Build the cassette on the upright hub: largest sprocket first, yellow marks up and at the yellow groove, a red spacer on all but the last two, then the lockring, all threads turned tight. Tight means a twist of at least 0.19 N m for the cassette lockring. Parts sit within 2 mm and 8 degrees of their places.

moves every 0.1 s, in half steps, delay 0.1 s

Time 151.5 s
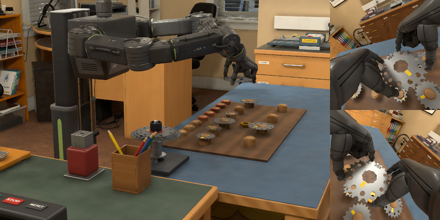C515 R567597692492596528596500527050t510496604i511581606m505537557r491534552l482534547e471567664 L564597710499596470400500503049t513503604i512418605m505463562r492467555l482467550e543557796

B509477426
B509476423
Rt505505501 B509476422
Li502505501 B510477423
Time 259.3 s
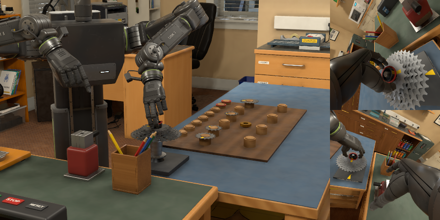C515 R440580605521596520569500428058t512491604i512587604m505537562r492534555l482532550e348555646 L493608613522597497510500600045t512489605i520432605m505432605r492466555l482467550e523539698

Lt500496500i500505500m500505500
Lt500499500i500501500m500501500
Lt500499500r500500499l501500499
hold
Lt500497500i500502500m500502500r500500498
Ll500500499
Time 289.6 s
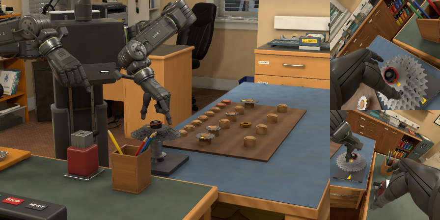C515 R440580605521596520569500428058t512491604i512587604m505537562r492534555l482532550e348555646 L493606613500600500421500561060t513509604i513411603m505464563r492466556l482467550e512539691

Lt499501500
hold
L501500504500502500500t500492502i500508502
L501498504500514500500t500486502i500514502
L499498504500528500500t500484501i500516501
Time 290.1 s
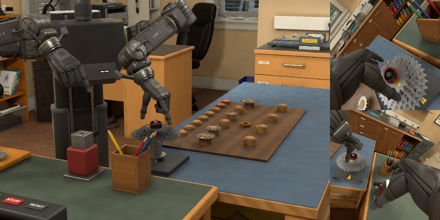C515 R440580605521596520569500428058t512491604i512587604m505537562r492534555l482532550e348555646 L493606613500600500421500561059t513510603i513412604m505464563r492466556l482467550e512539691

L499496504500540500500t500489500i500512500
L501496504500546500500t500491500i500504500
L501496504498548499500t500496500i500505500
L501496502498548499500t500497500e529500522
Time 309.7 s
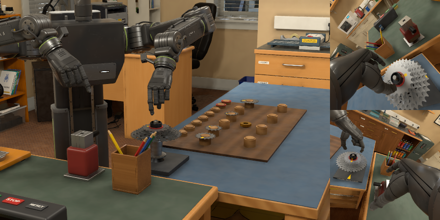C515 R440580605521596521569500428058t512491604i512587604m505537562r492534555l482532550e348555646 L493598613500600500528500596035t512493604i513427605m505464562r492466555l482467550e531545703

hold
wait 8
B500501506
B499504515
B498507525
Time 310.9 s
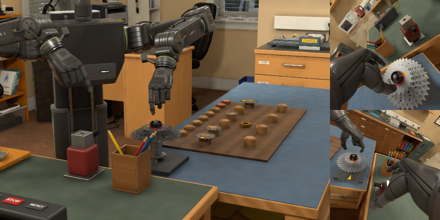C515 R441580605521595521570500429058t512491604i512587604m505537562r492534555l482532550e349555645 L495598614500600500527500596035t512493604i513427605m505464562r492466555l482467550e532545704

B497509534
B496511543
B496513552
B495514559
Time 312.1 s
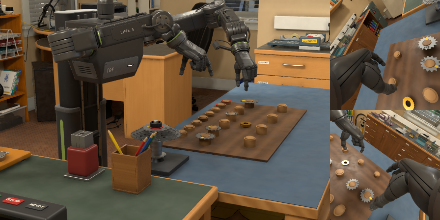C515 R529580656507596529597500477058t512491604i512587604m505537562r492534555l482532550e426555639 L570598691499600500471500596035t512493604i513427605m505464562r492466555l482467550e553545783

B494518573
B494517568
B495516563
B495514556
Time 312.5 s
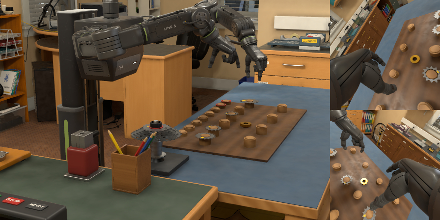C515 R553580687500596529600500499058t512491604i512587604m505537562r492534555l482532550e457555649 L585598731499600500451500587035t512493604i513427605m505464562r492466555l482467550e548545817

B496512548
B497510540
B498508531
B498505521
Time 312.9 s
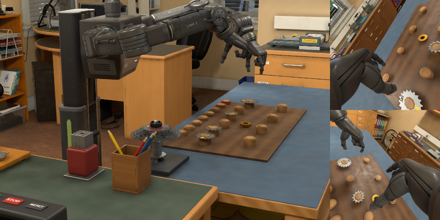C515 R565580710496596529599500513058t512491604i512587604m505537562r492534555l482532550e476555659 L590598757499600500440500580035t512493604i513427605m505464562r492466555l482467550e541545839

B499503511
hold
hold
hold
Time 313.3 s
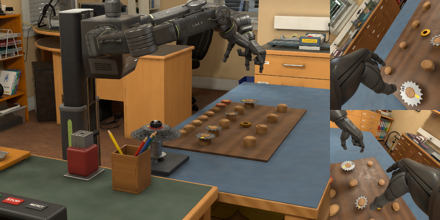C515 R567580714495596529599500516058t512491604i512587604m505537562r492534555l482532550e481555662 L591598763499600500437500578035t512493604i513427605m505464562r492466555l482467550e538545845

hold
hold
hold
hold
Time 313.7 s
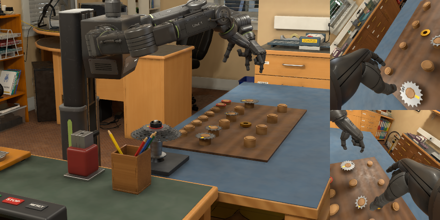C515 R567580714495596529599500516058t512491604i512587604m505537562r492534555l482532550e481555662 L591598763499600500437500578035t512493604i513427605m505464562r492466555l482467550e539545845

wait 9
R504516522500506500500t500507500i500491501 L500510508497502503500
R513536543500514500500t500513500i500485501 L502524515494504507500
R521558568500522500500t500513500i500491501 L506536522491504510500
R527572584500526500500t500505500i500494500 L508546525491506512500
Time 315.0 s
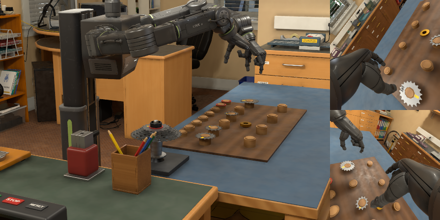C515 R568582716496596529599500513048t512498604i512579605m505537562r492534555l482532550e482555663 L591600763498600499438500578035t512493604i513427605m505464562r492466555l482467550e539546846

R531580593500530500500t500502500 L509552529490506514500
R529582597501530498500t500505500i500492500m500500499r500500499 L508556531488508515500
R529584597501532498500t500502500i500498500m500500501r499500500e570520563 L510558532488508515500
R531584600501532498500t500505500i500496500m499500500e570524569 L510558532488508515500
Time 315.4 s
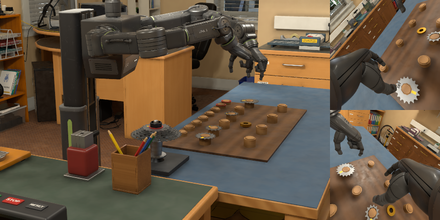C515 R573594730500596529600501498037t513505604i512572605m505537562r492534555l482532550e491558669 L592607767491599494441500581035t512493604i513427605m505464562r492466555l482467550e540554849

R531584598501532498500t500499500i500502500m500500501e573528580 L509558529490506514500
R531584598501532498500t500499500i500502500 L509554527490506514500
R530584595499532498500r501500500 L506550524491506512500
R529582593499530498500 L505544520491504510500
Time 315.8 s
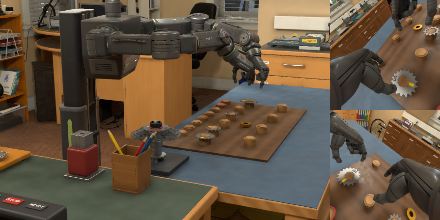C515 R578607745505596529598501480035t512507604i512571605m505537563r491534555l482533550e502562680 L594617771482598488444500583035t512493604i513427605m505464562r492466555l482467550e540563851

R525576583499528498500 L504538518494504509500
R520568570501524498500 L503534513496502507500e500526492
R513560551501518498500 L500530508496502505500e503522488
R508550533501512498500 L499526504e503518488
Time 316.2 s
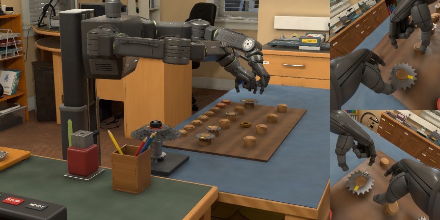C515 R583620759510596528594500466036t512506604i512572605m505537563r492534555l482533550e511569694 L595623774476596485446500584035t512493604i513427605m505464562r492466555l482467550e540569851

R504534516 L498516501e500512494
hold
R499506502
hold
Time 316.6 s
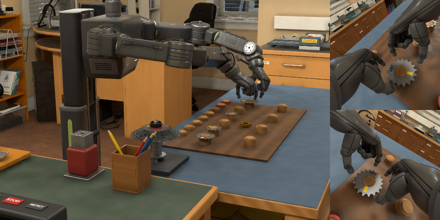C515 R585627763512596527592500461036t512506604i512572605m505537563r492534555l482533550e513573700 L595627775475595484447500585035t512493604i513427605m505464562r492466555l482467550e540571851

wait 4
R497498497 L497498497
hold
hold
R497498497
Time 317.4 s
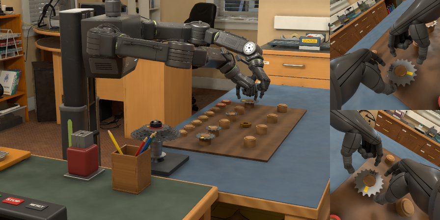C515 R585627763512596527592500461036t512506604i512572605m505537563r492534555l482533550e513573700 L595627775475595484446500584035t512493604i513427605m505464562r492466555l482467550e540571851

hold
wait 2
R498512499 L496510499
R498524499500502500500 L496522499
R498532501 L496530499
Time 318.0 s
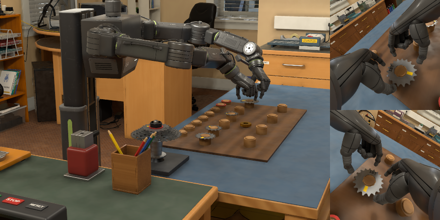C515 R585628763512596527592500460036t512506604i512572605m505537563r492534555l482533550e512574700 L595628775475595484446500584035t512493604i513427605m505464562r492466555l482467550e540572850

R498530499 L498530499
R498520499500500500500 L498520499
hold
hold
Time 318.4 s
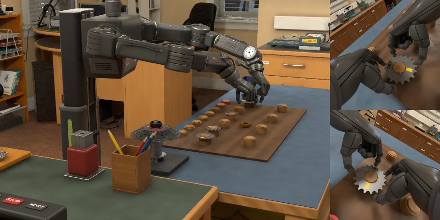C515 R585632763512596527592500460036t512506604i512572605m505537563r492534555l482533550e512576701 L595632775475595484446500584035t512493604i513427605m505464562r492466555l482467550e540574850

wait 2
R499498502 L495498496
R501500502 L493498494
R503500505 L492498492
R503496505 L492496492502502499500
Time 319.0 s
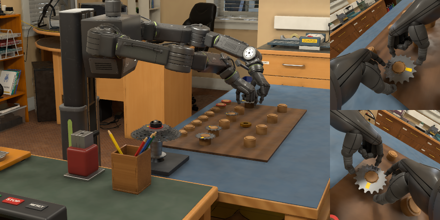C515 R585633763512596527592500460036t512506604i512572605m505537563r492534555l482533550e513576701 L595632774475595484446500584035t512493604i513427605m505464562r492466555l482467550e540574850

R501484504 L493484494
R502466501500498500500e504476501 L495468496500498500500
R505446495500488500500 L497446495500488500500e500462508
R513430489500476500500 L502430494500476500500t501500501
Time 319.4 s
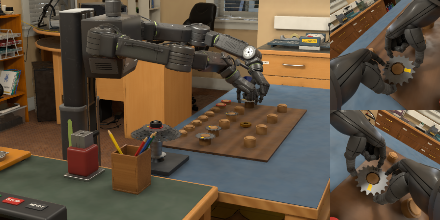C515 R586631764512596527592500460036t512506604i512573605m505537563r492534555l482533550e513575702 L594631774475596485447500585036t512494604i512427605m505464562r492466555l482467550e540573850

R521420483500466500500t501501500 L504420493500466500500
R527416478501458498500 L506416491500458500500t501499501
R529414477502454499500 L507414489500454500500
R529414479502452499500 L507414489500454500500t501500500i500503501
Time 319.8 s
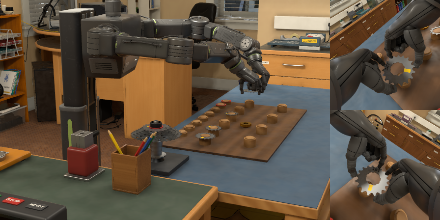C515 R589620762507596528597500475037t512506604i512573605m505537563r492534555l482533550e512568699 L595620773478596481434500575037t512495605i512427605m505464562r492466555l482467550e540564852

R529414479502452499500t501502501 L507414489500454500500m500500499l500500499e491422494
R530414481501454498500 L506414487501454498500r500500499
R528418483501456498500 L506418487501456498500
R525426486501460498500 L503428488500460500500m500500499
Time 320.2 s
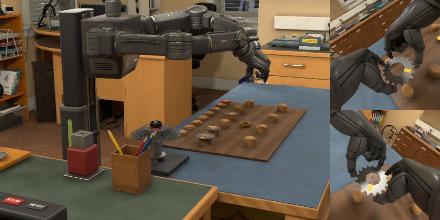C515 R594605758498596529600500504036t512506605i512573605m505537563r492534555l482533550e512563697 L597605771484596476416500554037t512496605i512428606m505464561r492466555l482467549e538548852

R515450490501472498500t501500500i500498500m500500499 L502450492498472499500t500499500
Rr500500499
hold
Rm500500499l501500499
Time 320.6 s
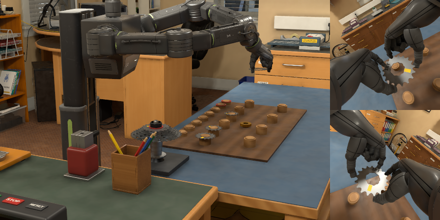C515 R597597757495595529598500519037t512505605i512571605m505537562r492534555l482533550e513562699 L598597770488596473409500540037t512496605i512429606m505464561r492466554l482467549e537543851

Rt500501500
hold
L496498499
hold
B500499498
B499494490
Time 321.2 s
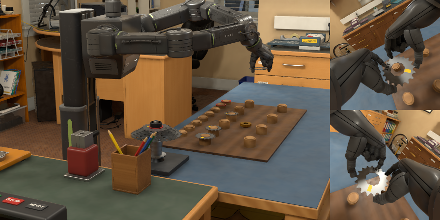C515 R597597757495596529598500519037t512505605i512571605m505537561r492534554l483533549e513562699 L598597770488596473408500540037t512496605i512429606m505464561r492466554l482467549e537543851

B498488478
R496496493 B497482467
B496476456
B494470447
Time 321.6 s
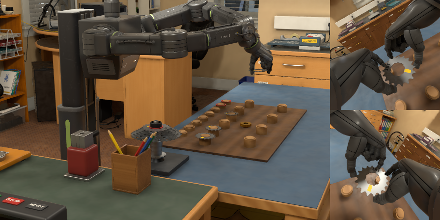C515 R594597744496596529599500513037t512505605i512571605m505537561r492534554l483533549e505562690 L596597756487595473411500546037t512496605i512429606m505464561r492466554l482467549e539543840

R494498498 B493466439
B492463433
B491460428
B491458424
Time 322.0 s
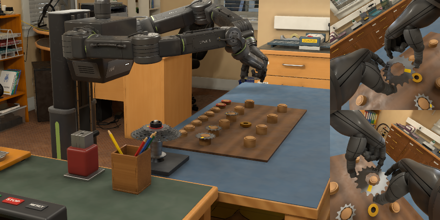C515 R574597696503596529600500492037t512505605i512571605m505537561r492534554l483533549e472562660 L578597708482596477422500563037t512496605i512429606m505464561r492466554l482467549e540543798

B491458422
B491458423
B491459425
B491461429
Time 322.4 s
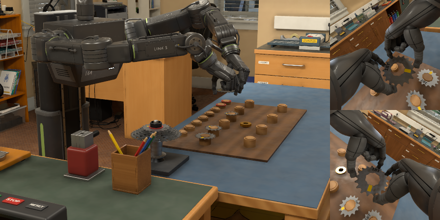C515 R541597650509595528595500469037t512505605i512571605m505537561r492534554l483533549e434562638 L548597660477596482439500580037t512496605i512429606m505464561r492466554l482467549e532543757

B492464434
B494467441
R501498504 B495472450
B496478460
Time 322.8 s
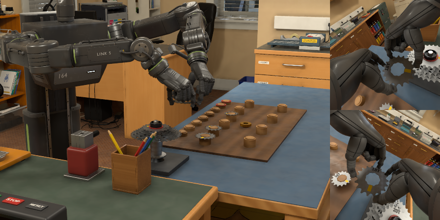C515 R509597621514595526588499453037t512505605i512571605m505537561r492534554l483533549e408562630 L518597630474596486454500589037t512496605i512429606m505464561r492466554l482467549e522543733

B497484470
B498490481
hold
hold
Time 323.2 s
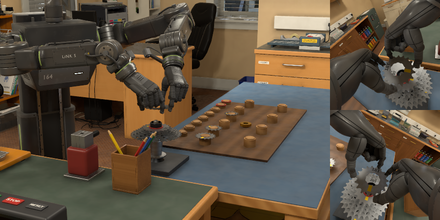C515 R490597608517595525583499445037t512505605i512571605m505537561r492534554l483533549e390562626 L500597616473596489463500593037t512496605i512429606m505464561r492466554l482467549e513543718

hold
hold
Lt501499500
hold
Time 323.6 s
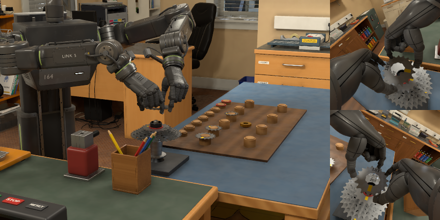C515 R491597608517596524583500445037t512505605i512571605m505537561r492534554l483533549e390562626 L501597616473596489463500593037t512496605i512429606m505464561r492466554l482467549e513543718

hold
hold
hold
R496512501504504499500 L497510497504504499500
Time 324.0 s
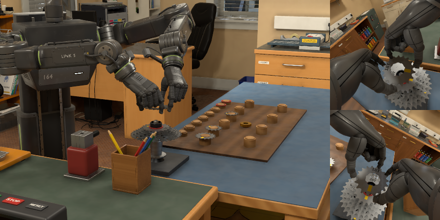C515 R490597608517596524583500445037t512505605i512571605m505537561r492534554l483533549e390562626 L500597616473596489463500593037t512496605i512429606m505464561r492466554l482467549e513543718

R492524498507510498500 L496520493507510498500
R491538495509512498500 L494534492509512498500
R493542496509510498500 L496540493507510498500
R494542498 L497540497
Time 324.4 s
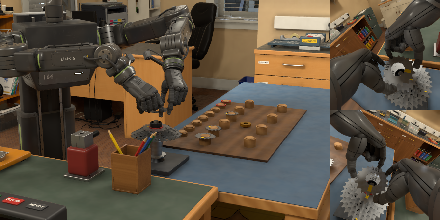C515 R490601608518595527581501441037t512505605i512571605m505537561r492534554l483533549e389565626 L500601615473596493467497594037t512496605i512429606m505464561r492466554l482467549e513547715

R496534501 L498534499
R498522501
L497510503
hold
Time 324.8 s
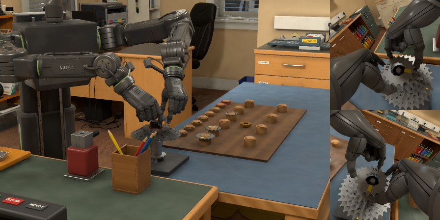C515 R490606608519594529580502440037t512505605i512571605m505537561r492534554l483533549e389567626 L500605615473596495469496595037t512496605i512429606m505464561r492466554l482467549e513549714

hold
hold
R496498501499502502500 L496500501501500502500
R496500501 L496502501
R495502503 L496506501
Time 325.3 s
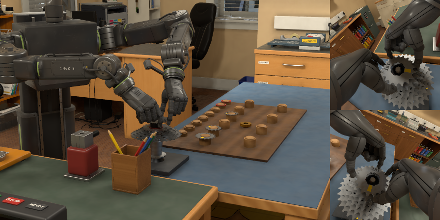C515 R490607607519594528580502439037t512505605i512571605m505537561r492534554l483533549e389568626 L500606615473596495469496595037t512496605i512429606m505464561r492466554l482467549e513549713

R497506503499500502500 L498508501499502502500
R498510501 L498510501
R498512501 L498512501
R498510501
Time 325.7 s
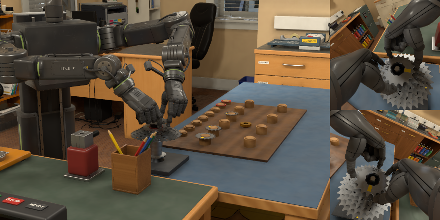C515 R490608607518594528579503439037t512505605i512571605m505537561r492534554l483533549e389568626 L500608615472596496469495595037t512496605i512429606m505464561r492466554l482467549e513550713

Lt500499500
hold
hold
hold
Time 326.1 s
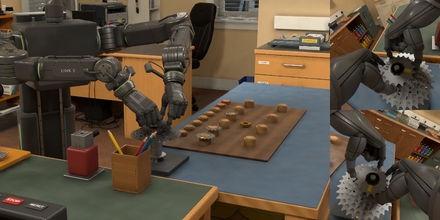C515 R490609607518594528579503439037t512505605i512571605m505537561r492534554l483533549e389569626 L500609615472596496470495595037t512496605i512429606m505464561r492466554l482467549e513551713

R494498500 L501498504
R492498498t501498500i501504500 L503498505t501500500i500501500
R490498497t500494500i500508500m500500501r500500501l500500501 L504498507t500501500i500499500
R489498495t500493500i500509500 L506498508t500503500i500498500
R486494492t500495500 L509496511t500504500i500497500
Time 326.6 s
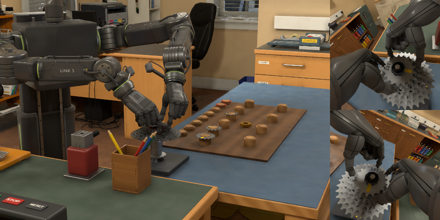C515 R489609607518594528579503439042t512501605i513576605m505537562r492533555l482532549e388569625 L501609615472596496470495595037t512496605i512429606m505464561r492466554l482467549e514551714

R482488491 L513490514t500506500i500493500
R484472491 L511474513t500504500i500493500m500500501r500500501l500500501e502488509
R487456494 L508458510i500494500
R490442497e498470499 L504446507e499486502
